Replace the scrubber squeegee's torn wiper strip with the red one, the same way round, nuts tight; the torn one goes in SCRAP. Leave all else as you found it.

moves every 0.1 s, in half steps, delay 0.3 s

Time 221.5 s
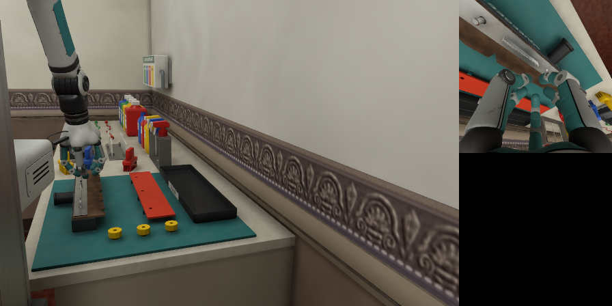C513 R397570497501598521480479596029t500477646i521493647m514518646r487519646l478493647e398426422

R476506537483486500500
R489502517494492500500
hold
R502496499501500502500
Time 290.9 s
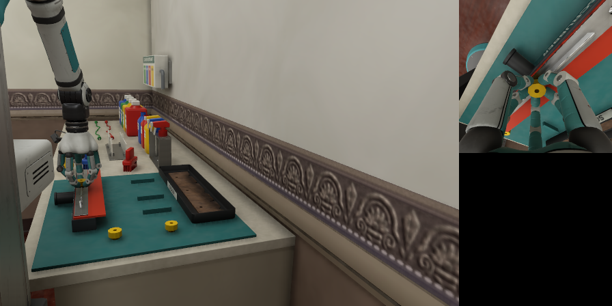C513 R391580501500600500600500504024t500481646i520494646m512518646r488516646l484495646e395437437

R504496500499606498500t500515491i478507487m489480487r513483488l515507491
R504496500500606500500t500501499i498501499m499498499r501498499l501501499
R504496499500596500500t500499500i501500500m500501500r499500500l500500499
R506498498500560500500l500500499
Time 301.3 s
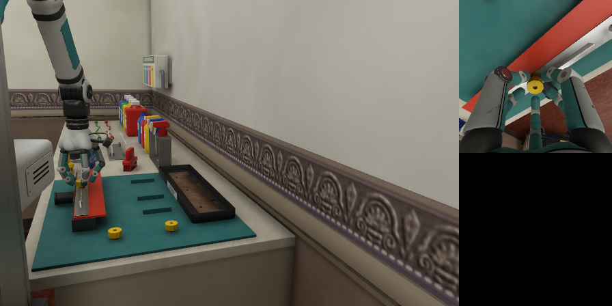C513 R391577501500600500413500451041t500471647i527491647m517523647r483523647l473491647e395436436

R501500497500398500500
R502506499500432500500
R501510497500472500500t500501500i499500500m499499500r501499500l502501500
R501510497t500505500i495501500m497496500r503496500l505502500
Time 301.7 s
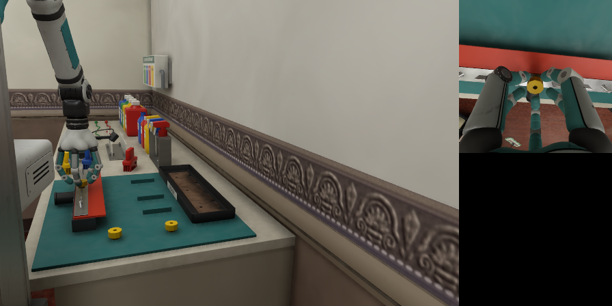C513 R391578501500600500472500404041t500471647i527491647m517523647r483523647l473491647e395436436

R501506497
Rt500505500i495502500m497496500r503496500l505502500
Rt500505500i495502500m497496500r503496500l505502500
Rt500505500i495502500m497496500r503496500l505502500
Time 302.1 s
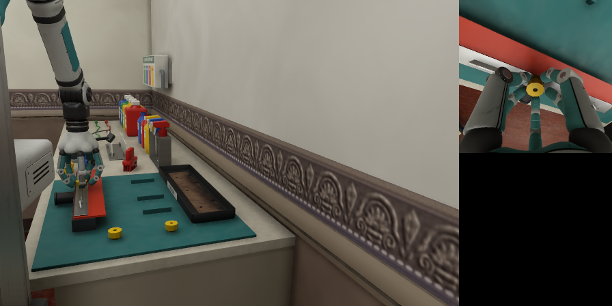C513 R391580501500600500484500401034t500475647i524492647m515520647r485521647l476492647e395437437

Rt500501500i499500500m497496500r503495500l501500500
R502500499500506500500t500504498i494502497m497496498r503495498l507502497
R502500499500540500500t500514492i480506489m489485489r511484489l520506488
R502500499500580500500t500523486i469510479m482475479r518475478l532510478
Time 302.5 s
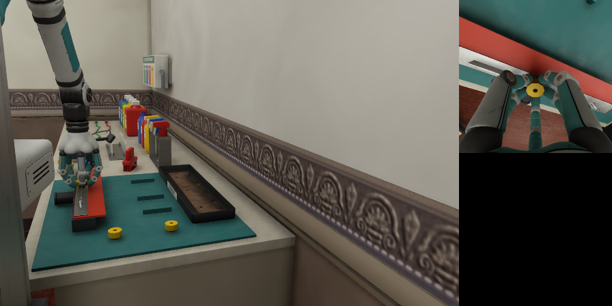C513 R391580501500600500484500401027t500478647i522493648m513517647r487518648l479494648e395437437

R502498499500604500500t500526483i465511474m479472474r521472474l536510473
R502498499500608500500m479473475
R502496499500608500500t500525484i467510475r520473475l535508474
R501496497500608500500l535507474
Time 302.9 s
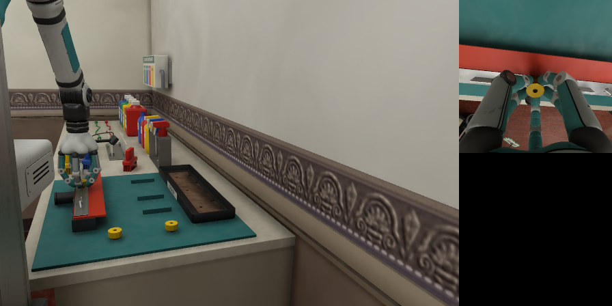C513 R391580501500600500448500415023t500480646i520494646m512515646r489516646l480495646e395438437

R501496497500608500500m478474475
R501496497500608500500
R503496497500610500500
R503496497500610500500
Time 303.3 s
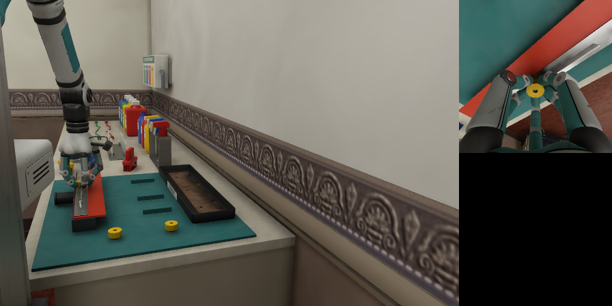C513 R391580501500600500401500487023t500480646i519494646m512515646r489516646l481495646e395438437

R503496497500608500500
R501496497500608500500l535506474
R501496497500608500500
R501496497500608500500
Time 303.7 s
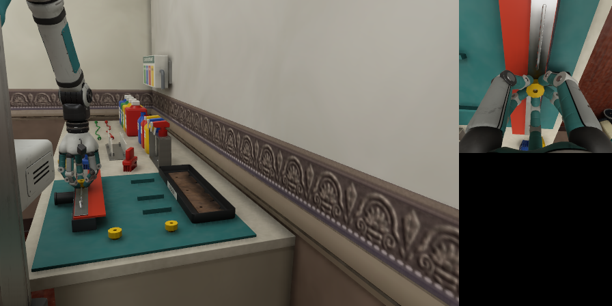C513 R391580501500600500422500562023t500480646i519495646m512515646r489516646l481495646e395438437

R501496497500608500500
R501496497500608500500
R501496497500608500500
R501496497500610500500
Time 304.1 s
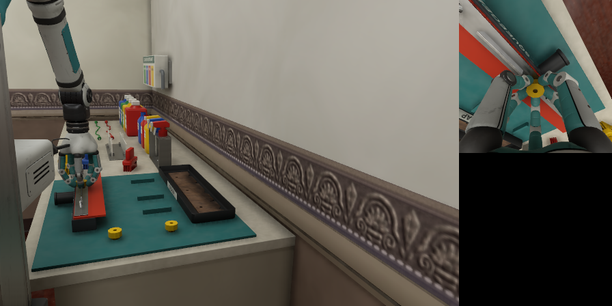C513 R391580501500600500480500598023t500480646i519495646m512515646r489516646l481495646e395438437

R501496497500610500500t500524485i466509475m478474475l536505474
R501496497500608500500
R501496497501608502500
R501496497501608502500
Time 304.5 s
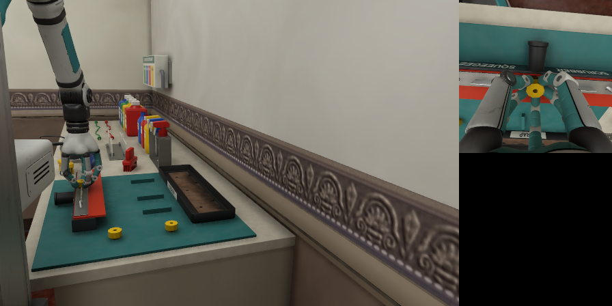C513 R391580501500600500564500577023t500480646i520495646m512515646r489516646l481495646e395438437

R501496497500608500500
R499496498500608500500
R499496498500608500500
R499496498500610500500
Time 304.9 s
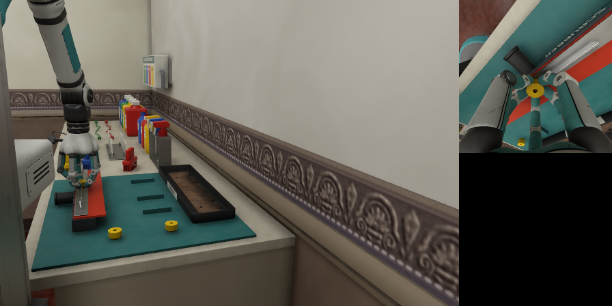C513 R392580501500600500600500509023t500480646i520494646m512515646r489515646l481495646e395438437

R499496498500608500500t500523486i467508477m479475477r520474477l534506476
R499496498500608500500t500512494i483504491m488487491r510486491l518503491
R499496498500608500500t500499500i499500500m500499500r500499500l501500500
R500496500500586500500i501500500m500501500r499500500l499500500
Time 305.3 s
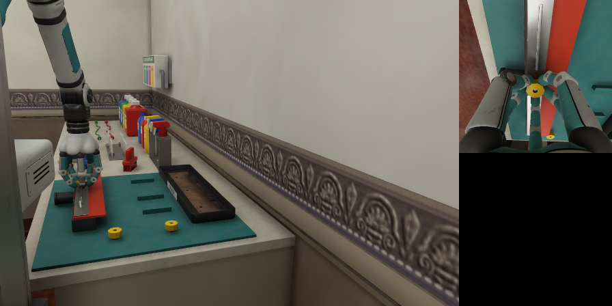C513 R391580501500600500576500435023t500480646i520494646m512515646r489515646l481495646e395438437

R500498500500544500500r500500499
R502494499500488500500t500500499i500500499m500500499r500500499l500499499
R501486497500436500500t500499499i501500499m500501499r500500499l500499499
R501484497500404500500t500495499i504498499m503504499r497504499l495497499
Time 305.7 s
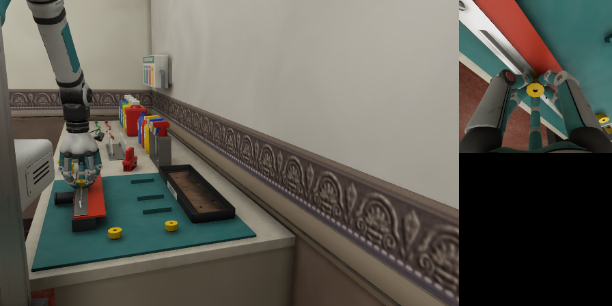C513 R391580501500600500527500404028t500478646i522494647m514517647r487517647l478495647e395438437

R501490497500394500500t500493500i506497499m504506499r496506499l494497499
R502496499500394500500t500494501i505498500m504506500r496506500l495498500
R502498499500394500500t500498501i502499501m502503501r498503501
R501498497501394502500m500501501
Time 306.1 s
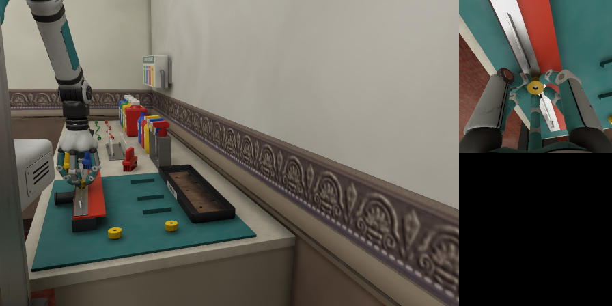C513 R391578501500600500577500436035t500473645i525492646m515520646r485520646l475493646e395437436

R501498497501394502500
R501498497500394500500
R502498499500392500500
R502498499500392500500
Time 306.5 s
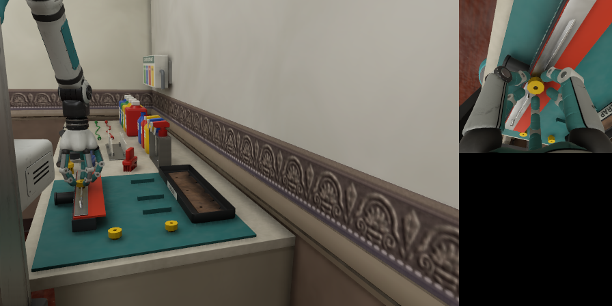C513 R391578501500600500600500508042t500471646i527491647m517523647r483523647l473492646e395436436

R501498497500394500500
R501498497500394500500
R501498497500394500500
R502498499500394500500
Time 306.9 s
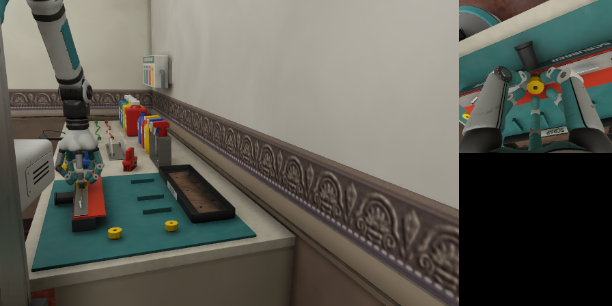C513 R391578501500600500565500576041t500471646i527491647m517523647r483523647l473492646e395436436

R502498499500394500500
R502500499500394500500
R501500497500394500500
R501498497500394500500
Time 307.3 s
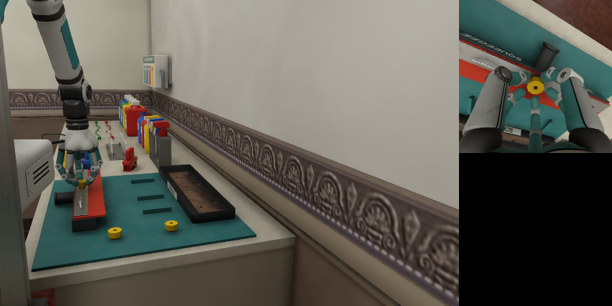C513 R391578501500600500492500600041t500471646i527491647m517523647r483523647l473492646e395436436

R501498497500394500500
R502498499500394500500
R502498499501392502500
R501498497501392502500
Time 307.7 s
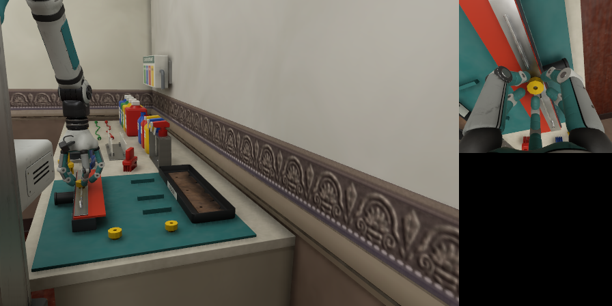C513 R391578501500600500424500566041t500471646i527491647m517523647r483523647l473492646e395437436

R501498497500394500500
R501498497502394499500
R502498499500394500500
R502498499500394500500
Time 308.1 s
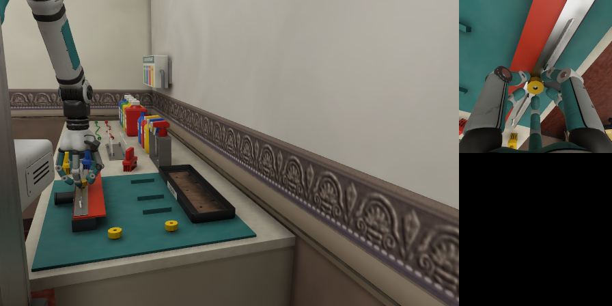C513 R391578501500600500400500493041t500471646i527491647m517523647r483523647l473492646e395437436

R502498499500394500500
R501498497500394500500
R501498497500394500500
R499502498501420502500
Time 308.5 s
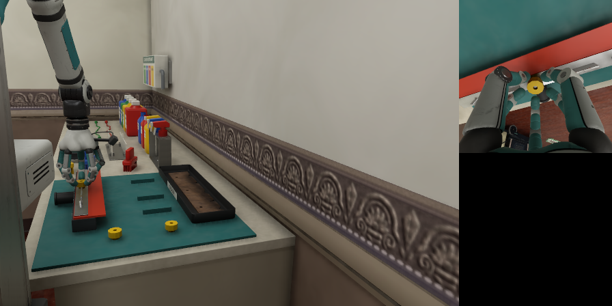C513 R391578501500600500434500425041t500471646i527491647m517523647r483523647l473492646e395437436

R502510499501462502500i499500500l499499500
R502512499t500503500i496501500m498497500r503497500l503500500
R501508497t500505500i495501500m497496500r503496500l504501500
Ri495502500r503496500
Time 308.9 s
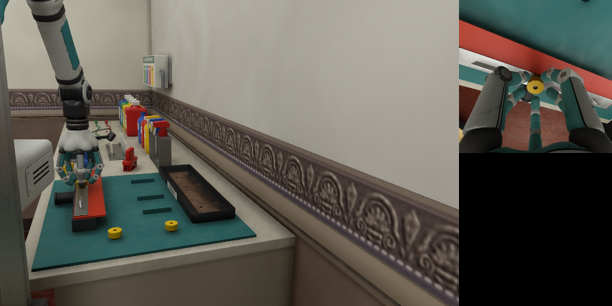C513 R391579501500600500484500401041t500471646i527491647m517523647r483523647l473492646e395437437

R501500497t500505500i495502499m497497500r503496499l504501500
Rt500505500i495502500m497497500r503496500l504501500
Rt500499500i499500500m497496500r503496500l504501500
Rt500499500r500501500l504502500
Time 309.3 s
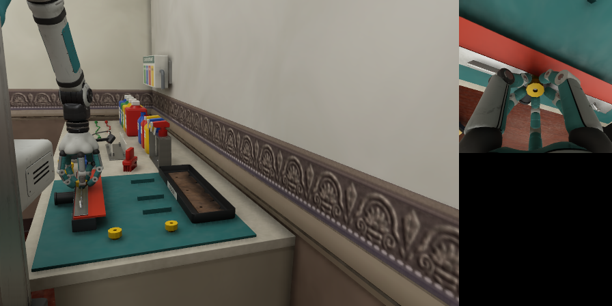C513 R391580501500600500484500401031t500476647i522493647m514519646r486519647l477492646e395438437

R501500497502528499500m501500500r500500499l502501500
R502500499502570499500t500513495i484505492m491488492r509487492l513505493
R502498499500598500500t500520490i474509484m485480485r516478485l523507485
R502498499498608501500t500521488i471510481m483478482r517476482l526507482
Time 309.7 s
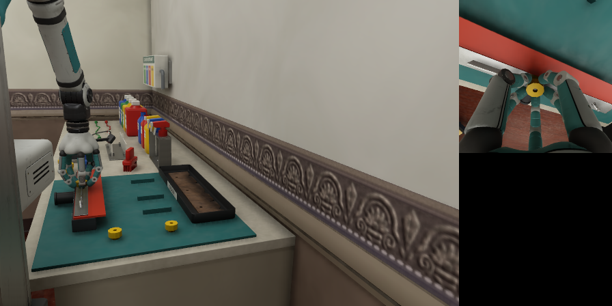C513 R391580501500600500477500403029t500476647i521493647m513517647r487519647l479494647e395438437

R502498499500610500500t500523486i469512477m481475478r519473477l530508478
R502496499500608500500t500524484i466513474m480473475r520470474l533508475
R502496499500608500500t500524485i467513474l533508476
R502496499500608500500
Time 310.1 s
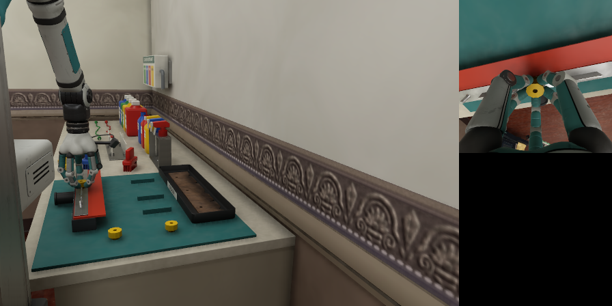C513 R391580501500600500416500445024t500480646i518492646m512515646r489517646l480495646e395438437

R502496499500608500500
R501496497500608500500
R501496497500610500500
R501496497500610500500
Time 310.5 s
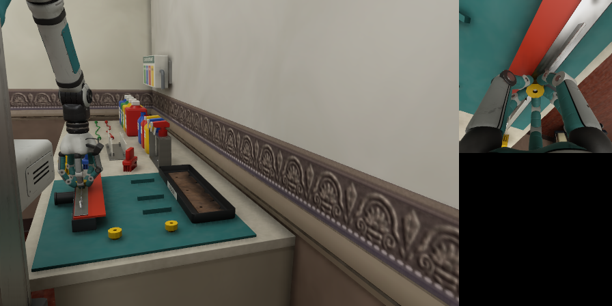C513 R391580501500600500402500521024t500480646i518492646m511515646r489517646l481495645e395438438

R501496497500608500500
R503496497500608500500
R503496497500608500500i468514474r519469474l533507476
R501496497500608500500
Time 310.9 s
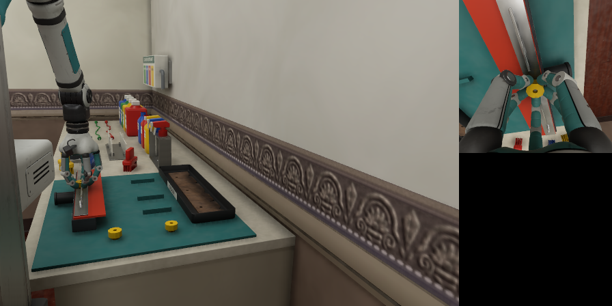C513 R391580501500600500447500585024t500480646i518492646m511515646r489517646l481495646e395438438

R501496497500608500500
R503496497500608500500
R503496497500610500500
R501496497501610502500
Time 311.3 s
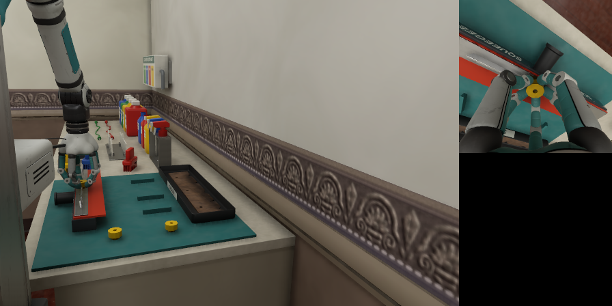C513 R391580501500600500523500597024t500480646i518493646m511515646r489517646l481495646e395438438

R501496497501608502500
R501496497500608500500
R501496497498608501500
R501496497500608500500i468515474
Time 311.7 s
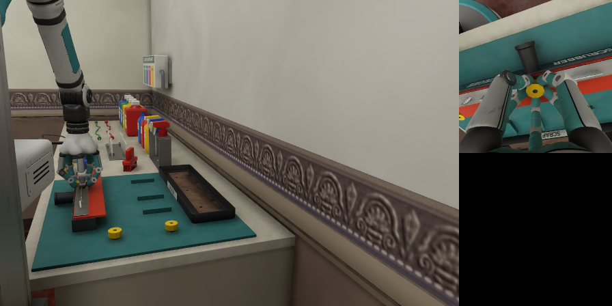C513 R391580501500600501586500552024t500480646i518493646m511515646r489517646l481495645e395438437

R501496497500608500500
R501496497500608500500
R501496497500610500500
R501496497500610500500t500515492i479510487m487482487r513480486l521505488
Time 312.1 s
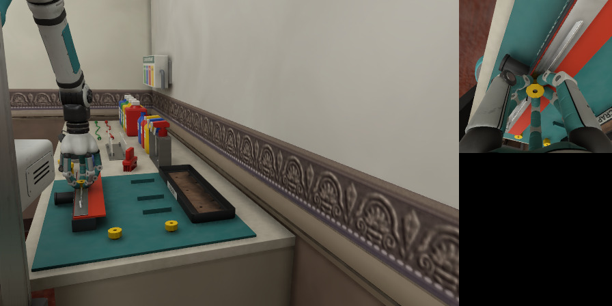C513 R391581501500600500597500475024t500480646i518493646m511515646r488517646l481495645e395438438

R501496497500608500500t500503499i496502498m498497498r502496498l504501498
R499496498500596500500t500499500i501500500m500501500r500501500l499500500
R499496498500556500500
R501496497500506500500t500500499i500500499m500500499r500500499
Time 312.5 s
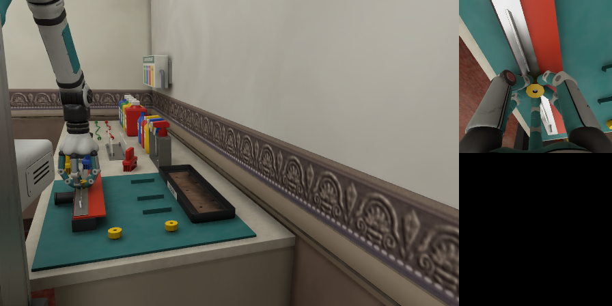C513 R391580501500600500550500413025t500479646i519493647m512516646r488517646l480495646e395438438

R501490497500450500500t500500499i500500499m500500499r499500499l500499499
R501484497500412500500t500497499i503500499m502503499r497502499l497498499
R501486497501396502500t500494500i506499500m504506500r496504500l494497500
R501494497501394502500t500493500m504506500
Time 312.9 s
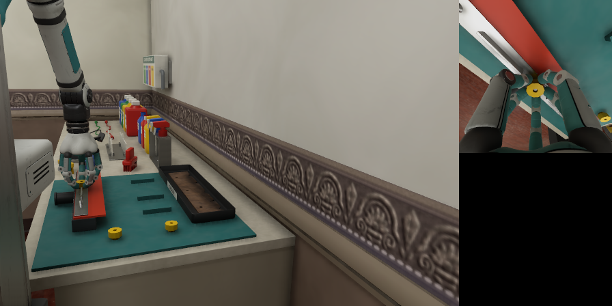C513 R391580501500600500542500409029t500477646i521492647m513518646r487519646l478495646e395438437

R502498499500394500500t500497501m503504501
R502498499500392500500m501501501r499501501l499499501
R502498499500392500500
R501498497500394500500
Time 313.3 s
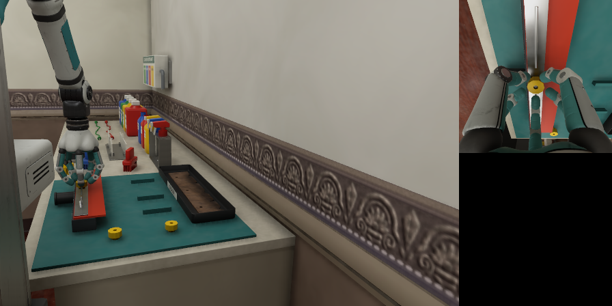C513 R391578501500600500593500464041t500471646i526491646m517523646r484523646l473492646e395437436

R501498497501394502500
R501498497501394502500
R502498499500394500500
R502498499500394500500
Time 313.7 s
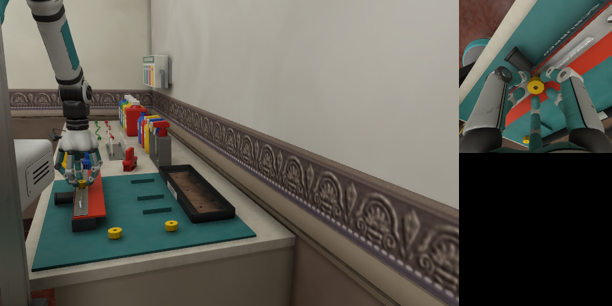C513 R391578501500600500591500540041t500472647i527491647m517523647r483523647l473491647e395437436

R502500499500394500500
R501498497500394500500
R501498497500394500500
R501498497501394502500
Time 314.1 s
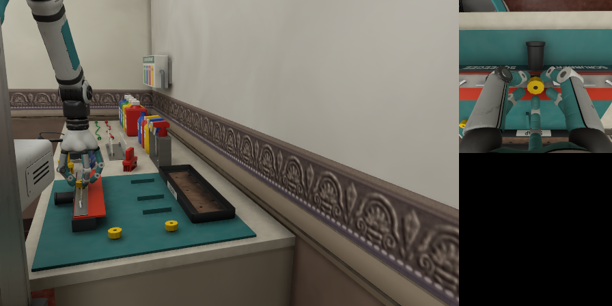C513 R391578501500600500537500593041t500472647i527491647m517523647r483523647l473491647e395437436

R502498499501392502500
R502498499502392499500
R502498499502394499500
R499498498500394500500
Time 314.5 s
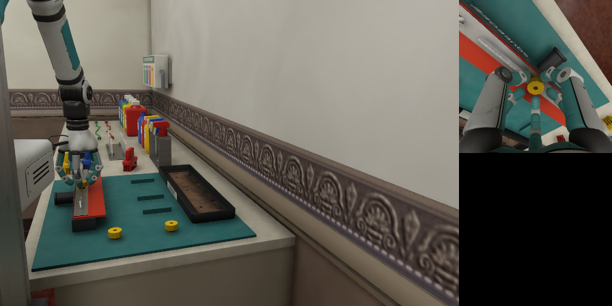C513 R391578501499600500460500592041t500472647i527491647m517523647r483523647l473491647e395437436

R501498497500394500500
R501500497500394500500
R502498499500394500500
R502498499500394500500
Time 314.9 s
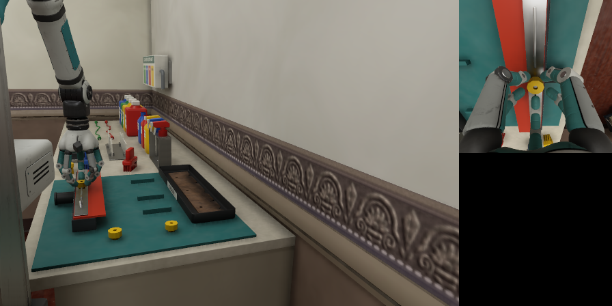C513 R391578501500600500407500537041t500472647i527491647m517523647r483523647l473491647e395437436

R501498497500394500500
R501498497500394500500
R501498497502394499500
R502498499503394501500
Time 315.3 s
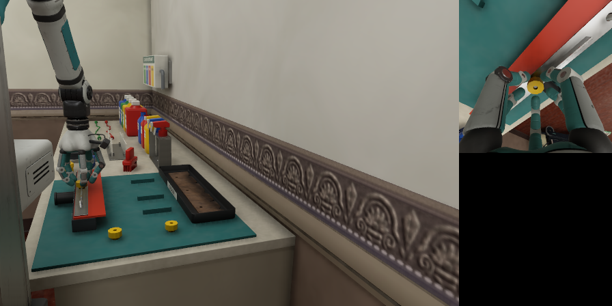C513 R391578501500600500408500461041t500472647i527491647m517523647r483523647l473491647e395437436

R501498497500392500500
R502502499500410500500
R499508498500450500500
R501510497t500503500i498501500m498497500r502497500l503501500
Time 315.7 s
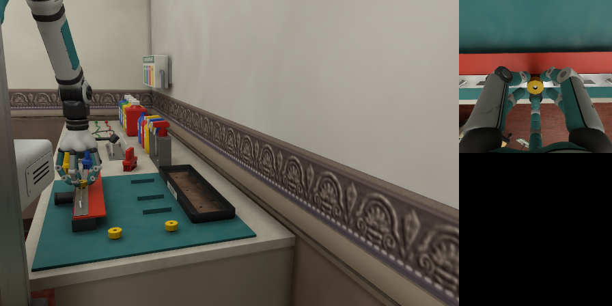C513 R391578501500600500453500412041t500472647i527491647m517523647r483523647l473491647e395437436

R502508499t500505500i496502500m497496500r503495500l505502500
R502506499t500505500i496502500m497497500
Rt500505500i495502500m497497501r503495500l505502500
Rt500505500i495502500m499499501r504495500l505501500
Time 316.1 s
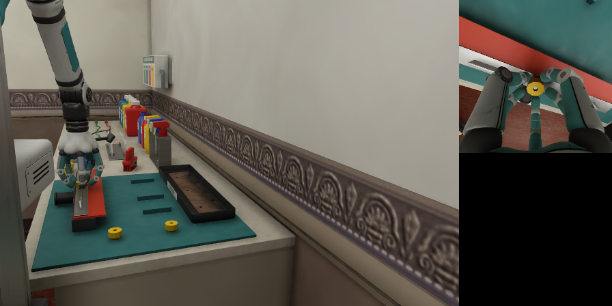C513 R391580501500600500484500401037t500473647i526491647m515521646r484522647l474492647e395437437

Rt500501500i495502500m501501500l505501500
Ri495502500r501499500l501500500
R501500497500516500500t500509496i490503495m493490495r507490494l511504495
R503500497500554500500t500519490i477507485m484479486r515479484l524508485
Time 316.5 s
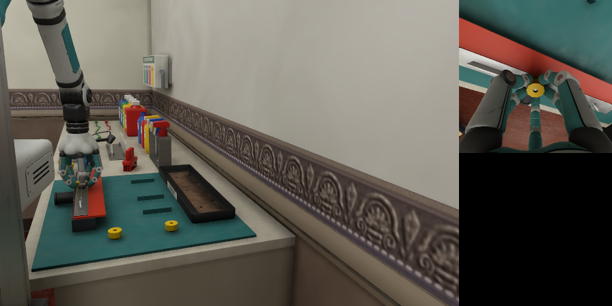C513 R391580501500600500483500401028t500478647i521493647m513518647r488517648l479493647e395438438

R501500497500588500500t500524486i470510478m480473479r519473477l531510478
R501498497500602500500t500521488i474509482m484477483r516476481l527508481
R501498497500604500500t500523487i472510480m483475481r518474479l529510479
R501498497500606500500t500525484i469511476m481473477r519472475l531511476
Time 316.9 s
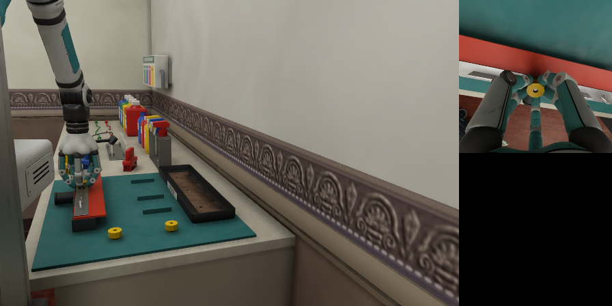C513 R391580501500600500459500409025t500479647i519493646m512517646r489516647l481494647e395438438

R503498497500606500500t500526483i467511474m481471476r520471474l533512474
R503498497500604500500
R501496497500604500500t500525484
R501496497500604500500
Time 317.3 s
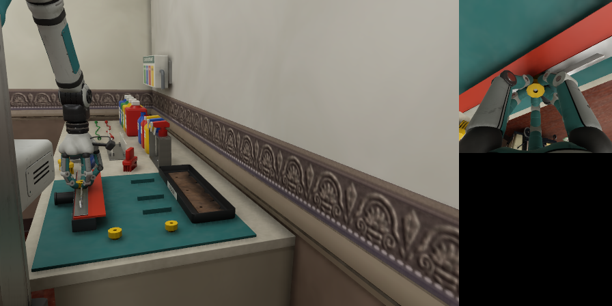C513 R391581501500600500407500463024t500479646i519494646m511517646r489516646l482494646e395438438

R501498497500606500500
R501498497500606500500
R501496497500604500500
R501496497500604500500
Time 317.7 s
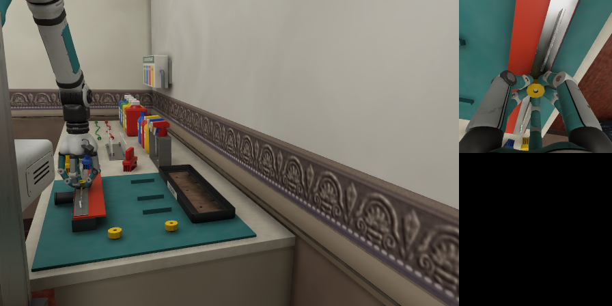C513 R391581501500600500407500538024t500480646i519494646m511517646r489516646l482494646e395438438

R501498497500604500500
R501496497500606500500
R501496497500606500500
R501498497500604500500
